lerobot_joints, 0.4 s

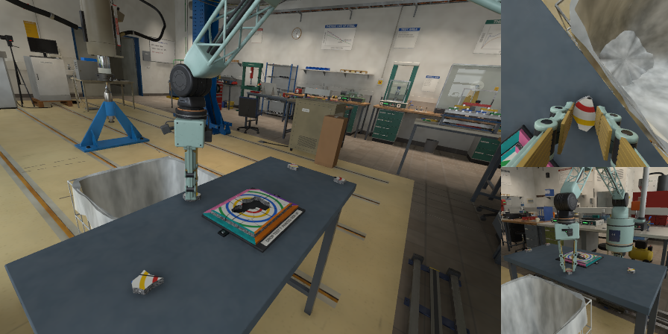R joints -8 61 75 0 44 -38, 967 132 887, 0 0 -100, 72 -70 0, 37. Torso joints 223. Camera 423 563 1258, 54 -75 -37, -78 -62 9
{"j1.pos": -8.0, "j2.pos": 60.5, "j3.pos": 75.3, "j4.pos": 0.1, "j5.pos": 44.4, "j6.pos": -37.9, "grip.pos": 21, "t1.pos": 222.6}

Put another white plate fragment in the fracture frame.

{"j1.pos": -8.0, "j2.pos": 59.9, "j3.pos": 75.4, "j4.pos": 0.2, "j5.pos": 44.9, "j6.pos": -37.9, "grip.pos": 0, "t1.pos": 222.7}
